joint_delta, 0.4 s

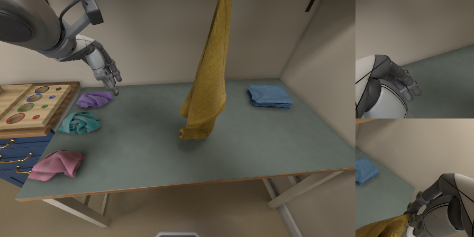R joints 154 37 -126 71 -52 115 -60, 503 -88 1328, 0 0 -100, 7 -100 0, 0, tips 21 61 128, 29 66 138, 6 47 130, -11 51 131. L joints 141 80 -115 129 -90 61 -82, 475 169 1127, 8 -26 -96, -96 -29 0, 39, tips 14 -23 135, 25 -79 136, 6 -79 135, -12 -79 131. Torso joints 647. Base. Head 0 46. Camera 135 2 1347, 69 0 -72, 0 -100 0

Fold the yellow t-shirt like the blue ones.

R531447418423547501422500t501519488i492470487m500500499r500500500 L500500500500500500500501t500500500i500500500m500500500r500500500 B500500500
